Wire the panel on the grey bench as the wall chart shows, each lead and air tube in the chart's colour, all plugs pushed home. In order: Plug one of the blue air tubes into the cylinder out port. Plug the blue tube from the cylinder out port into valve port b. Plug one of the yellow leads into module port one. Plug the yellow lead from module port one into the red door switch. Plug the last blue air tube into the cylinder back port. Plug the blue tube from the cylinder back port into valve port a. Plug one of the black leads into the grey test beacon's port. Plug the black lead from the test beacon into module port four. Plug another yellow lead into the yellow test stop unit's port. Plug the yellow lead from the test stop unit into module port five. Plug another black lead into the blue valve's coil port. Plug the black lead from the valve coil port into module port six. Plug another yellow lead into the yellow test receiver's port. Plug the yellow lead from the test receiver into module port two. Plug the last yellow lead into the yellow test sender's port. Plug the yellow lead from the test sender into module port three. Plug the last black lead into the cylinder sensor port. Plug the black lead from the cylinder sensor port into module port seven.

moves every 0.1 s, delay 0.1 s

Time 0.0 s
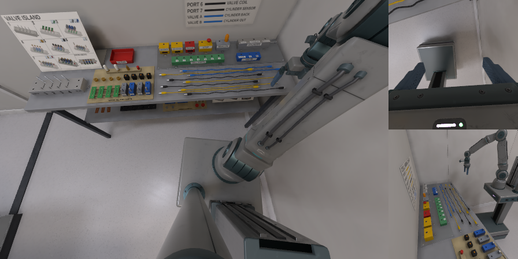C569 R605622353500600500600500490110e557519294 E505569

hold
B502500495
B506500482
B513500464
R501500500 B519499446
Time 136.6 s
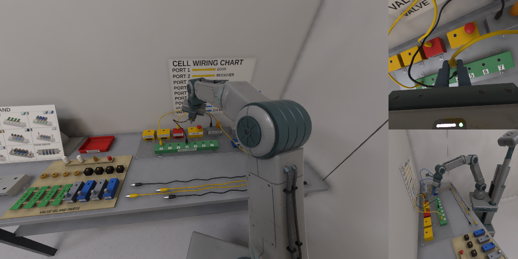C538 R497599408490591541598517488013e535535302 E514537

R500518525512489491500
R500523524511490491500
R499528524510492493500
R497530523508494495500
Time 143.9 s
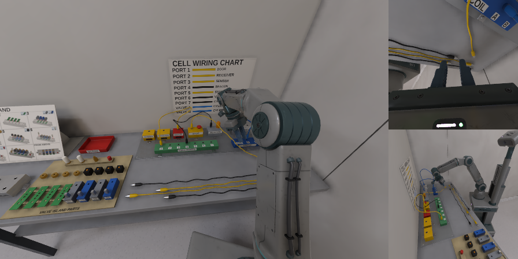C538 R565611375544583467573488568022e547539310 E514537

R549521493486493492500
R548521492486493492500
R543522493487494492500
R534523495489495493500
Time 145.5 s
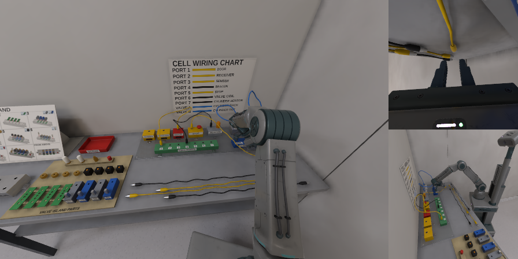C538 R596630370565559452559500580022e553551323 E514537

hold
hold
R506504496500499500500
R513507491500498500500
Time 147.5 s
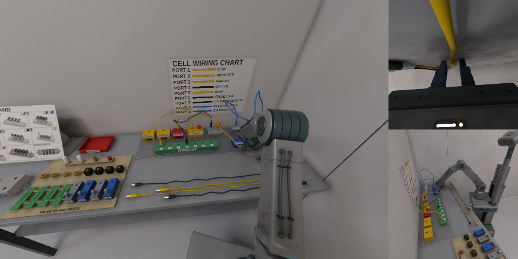C538 R609642362568558456554500584022e558550322 E514537

hold
hold
R500500500501500500478
hold
hold
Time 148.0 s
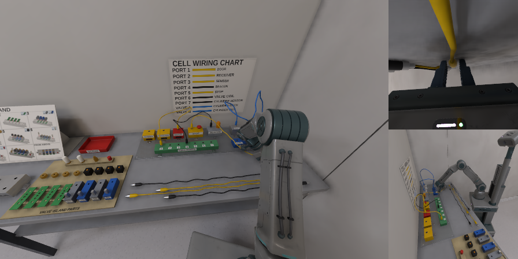C538 R609642362568558456554500584013e557550322 E514537

hold
hold
R500496500
R499490500501501501500
R494482501504502503500
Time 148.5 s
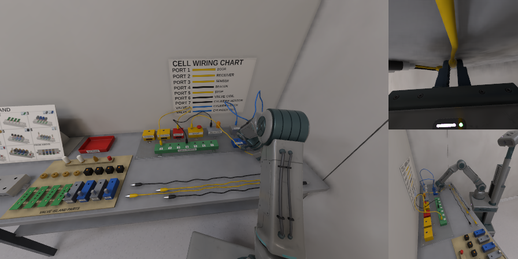C538 R609641362568559456554500584013e557550321 E514537

R487476502506503505500
R476473503509505507500
R467474504512507508500
R459477505514508508500
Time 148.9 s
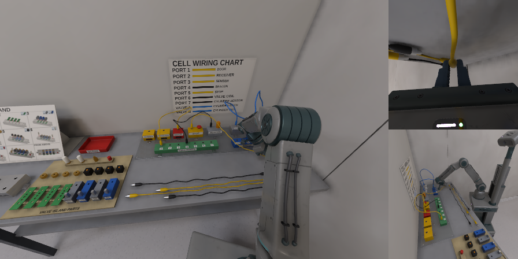C538 R603633363562566459558496581013e556544315 E514537

R455480506515508509500
R454481507515507509500
R454481507515507509500
R453481506514508509500
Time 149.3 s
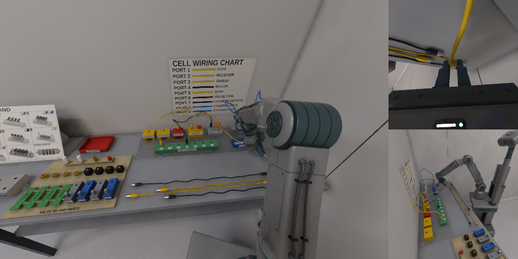C538 R586624365550581468567488573013e553537305 E514537

R453482506514508510500
R453483507515508510500
R452484507515508510500
R451485507515508509500
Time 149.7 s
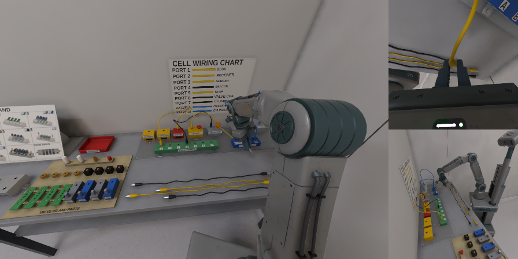C538 R566616368535592482577483562013e549532296 E514537

R452486507515507509500
R451486507515507509500
R451486507515508510500
R451486507515508510500
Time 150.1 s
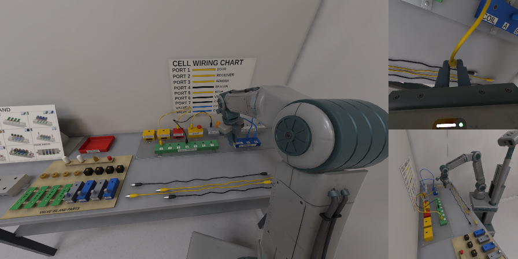C538 R546610371523597499585481549013e545528288 E514537

R452486507515508510500
R452486507515507509500
R451487507515507509500
R452488508515507509500
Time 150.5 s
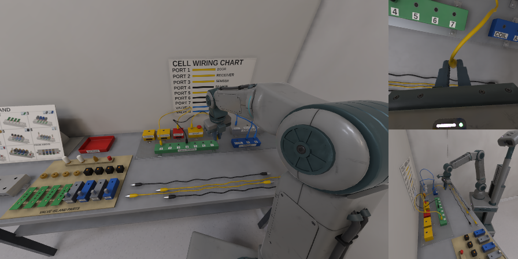C538 R526605374510598518592484535013e542526281 E514537

R456490509515508510500
R463498513515508510500
R471508518515507509500
R482521524514507508500
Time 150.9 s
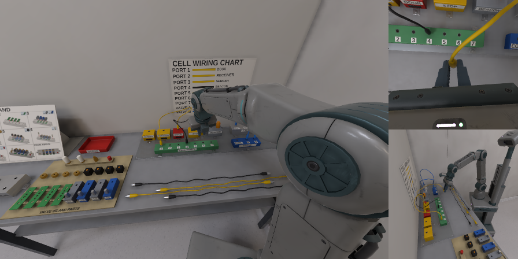C538 R508601378501593538597490521013e540525277 E514537

R490530529513507508500
R496536530511505507500
R498538529509504505500
R498535524506502503500
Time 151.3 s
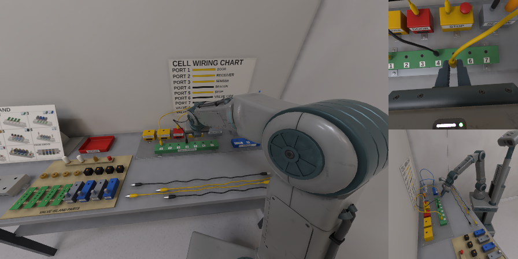C538 R502612389495584554599498511013e538527284 E514537

R499529518
R501520511
R501512505
R500505501
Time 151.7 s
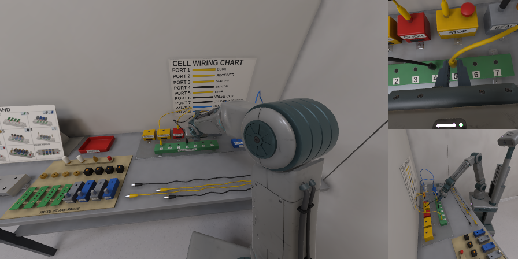C538 R502624397494581558600501509013e534531293 E514537

R501502500
hold
R501500500
hold
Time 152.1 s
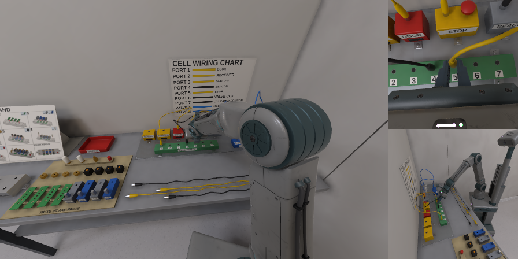C538 R502625397494581558600500509013e534531294 E514537

hold
R500502500501500499500
R501504500502500499500
R500506500502500499500
R501505500
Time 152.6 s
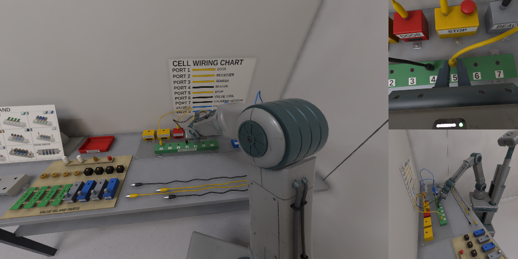C538 R502627397495580560600499509013e533531294 E514537

R500506500
R501506500
R500506500
R500506500
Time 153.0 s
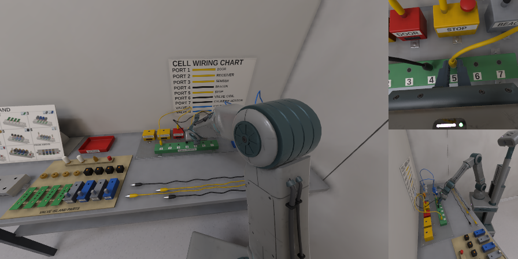C538 R502629397495580560600499509013e531532294 E514537

R501506500
R501507500
R501509500
R501510500
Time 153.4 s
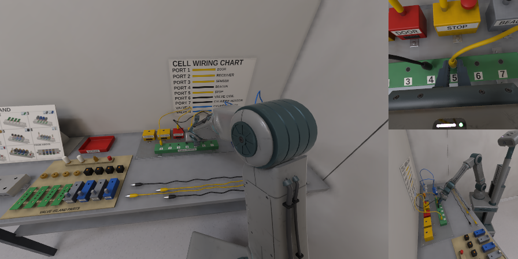C538 R502630397495579561600499509013e530532295 E514537

R501511501
R501513501
R501514501
R501513500
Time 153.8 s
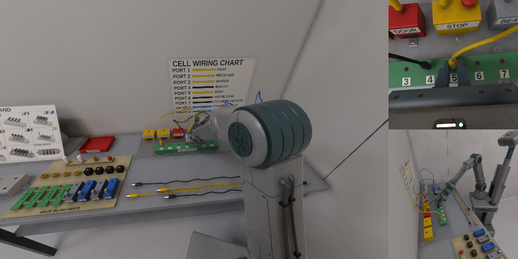C537 R502632397495579561600499510013e529533296 E514537

R501516501
R500501501499500500500
hold
hold
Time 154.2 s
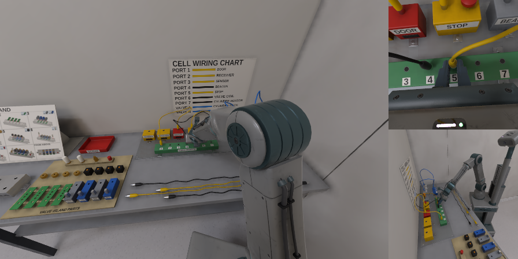C538 R502632397495579561600499510013e529532295 E514537

hold
hold
hold
R501500500499501499500
R501499500
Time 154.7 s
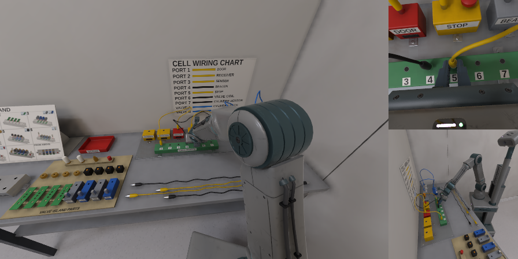C538 R502632397495579561600499510013e529532295 E514537

R501498500
hold
hold
R501498500500500500510
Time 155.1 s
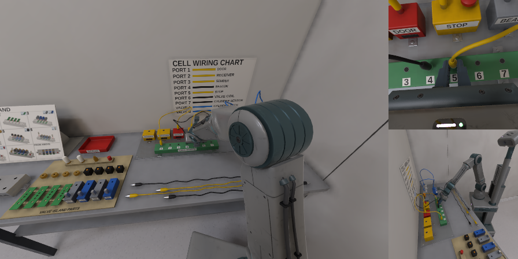C538 R502632397496580560600499509013e530532295 E514537

hold
hold
hold
R500498498
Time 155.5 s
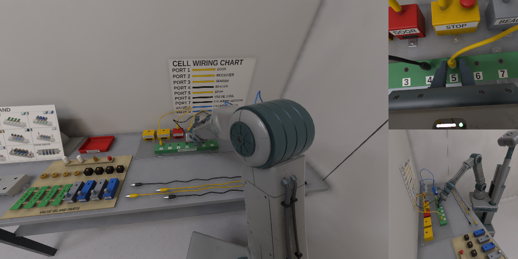C538 R502631397495580560600499509023e530532295 E514537

R500494495
R501486489
R501478482499499499500
R502471477498498498500
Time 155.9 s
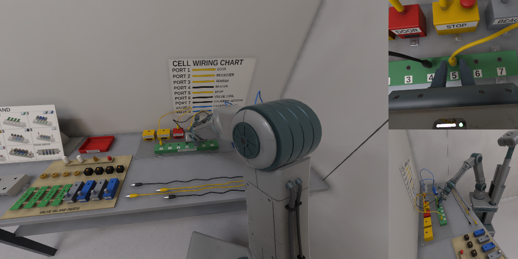C538 R502629395496580560600499509023e531531292 E514537

R502467476496496496500
R502469476493494493500
R502471478491491491500
R502474480490490489500
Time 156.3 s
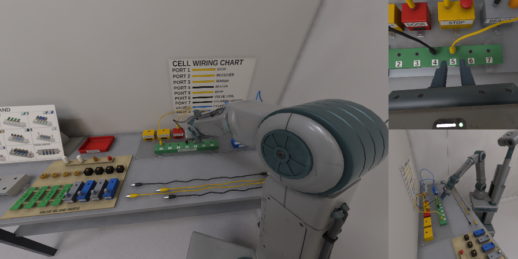C538 R503616385497583556599494514023e537526282 E514537

R502475480490489488500
R504478481490489488500
R509483482490489488500
R516491485489489488500
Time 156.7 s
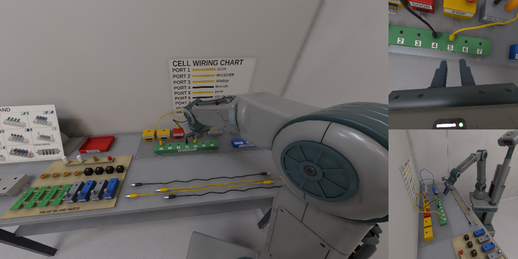C538 R504606377503590544593481531023e539525276 E514537

R522498487489489487500
R527503488490490488500
R530507488490490488500
R531508488489489488500
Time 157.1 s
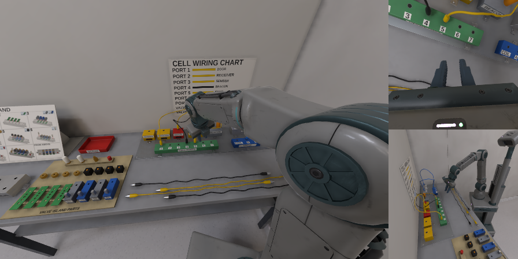C538 R512604371514594532583472548023e539525275 E514537

R531508489489489488500
R531508489490489488500
R531508489490489487500
R531508489490489487500
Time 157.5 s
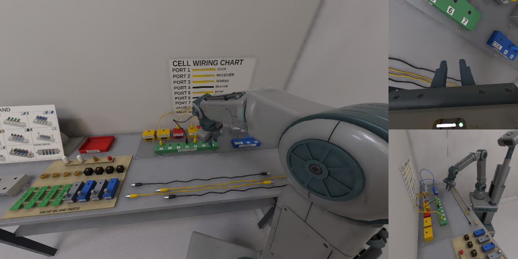C538 R525607366525595521569467565023e540525276 E514537

R531508489490490488500
R531508488490490488500
R531508489490489488500
R530509489490489488500
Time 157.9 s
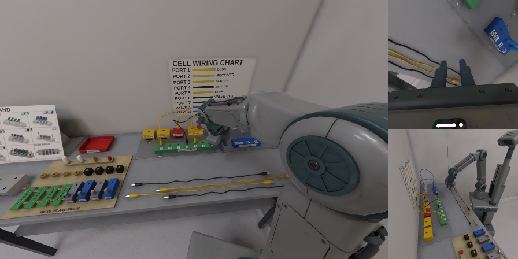C538 R538610362539591512552467579023e541525277 E514537

R531509489490489488500
R530510489489489487500
R529511489489489488500
R529512490490490488500
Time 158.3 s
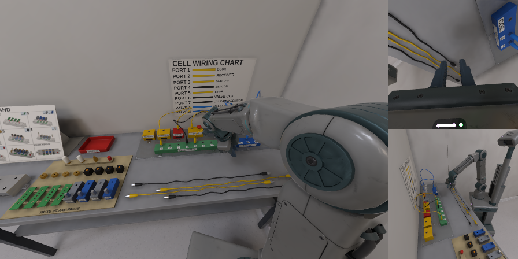C538 R550614357553585507533472590023e542525278 E514537

R529511489491490488500
R529511490490489488500
R529512489490489488500
R528513490490489488500
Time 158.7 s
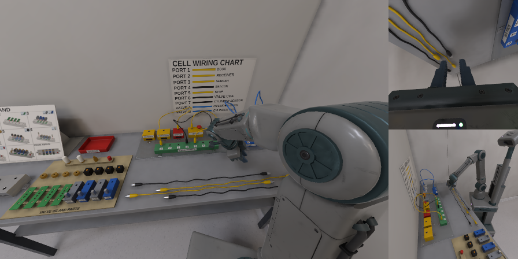C538 R562619353566575504515482597023e542525280 E514537

R526513490490490488500
R522514492492491489500
R517516494493492491500
R511515496495494493500
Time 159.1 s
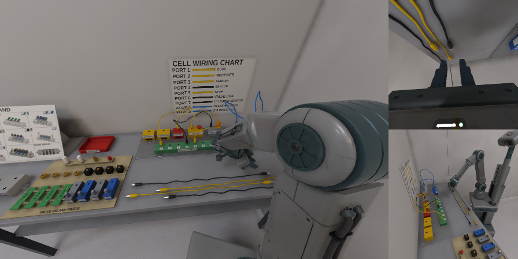C538 R573625349576564505498494600023e542527283 E514537

R505513498497496495500
R502509499
hold
hold
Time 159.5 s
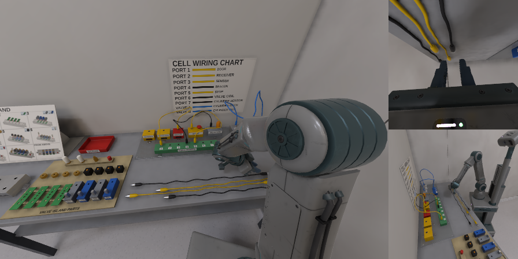C538 R576630348581559507492500600023e542528288 E514537

hold
R507503501
R515507502
R525511502500499500500
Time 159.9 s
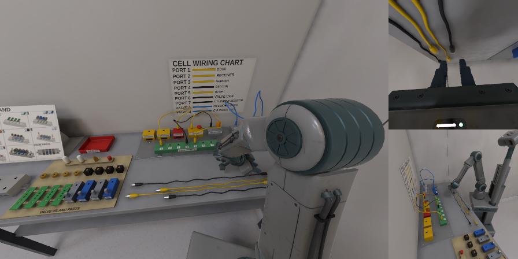C538 R578631348581559507492500600023e542528289 E514537

R530514502
R527516502500499500500
R519516502
R509514501
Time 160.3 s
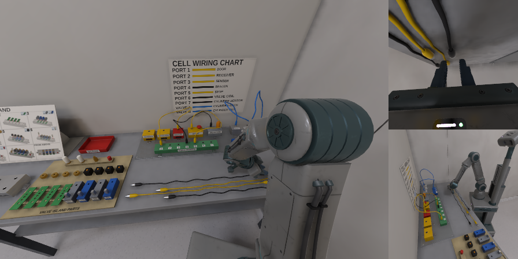C538 R588637349580559507491500600023e545530293 E514537

R504512500
R501509500
R500505500
R500502500
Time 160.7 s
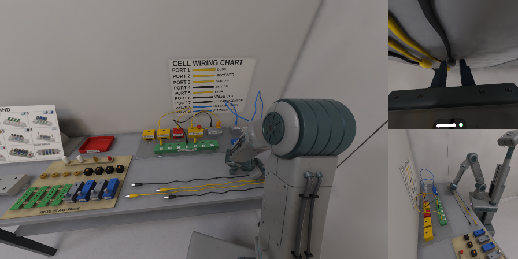C538 R590641349580559508491500600023e546532298 E514537

R500501500
hold
hold
R500500500500500500477
hold
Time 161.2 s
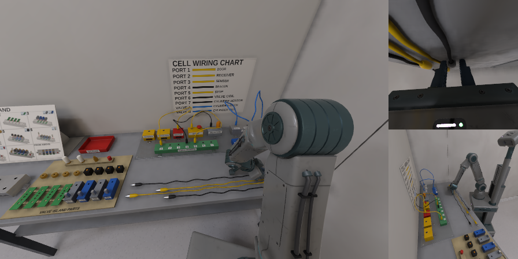C538 R590642349581559508490500600023e546532298 E514537

hold
hold
R500498500
R500493500
R500487500502502502500
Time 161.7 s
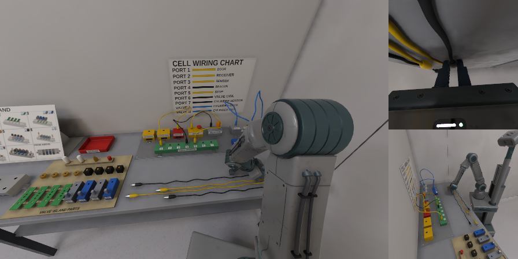C538 R590642349580559508490500600014e546532298 E514537

R499481501504504505500
R498478504506507508500
R496477507507509510500
R494479510508510511500
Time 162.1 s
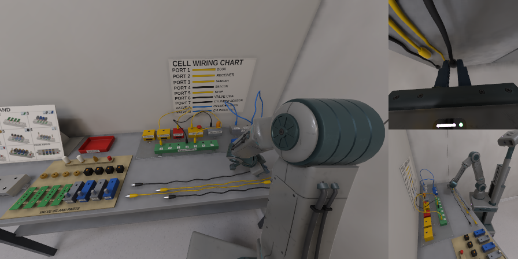C538 R590635350577563507496495600014e546529291 E514537

R492481512509511512500
R491482514510511512500
R491482515510511513500
R492482514510511513500
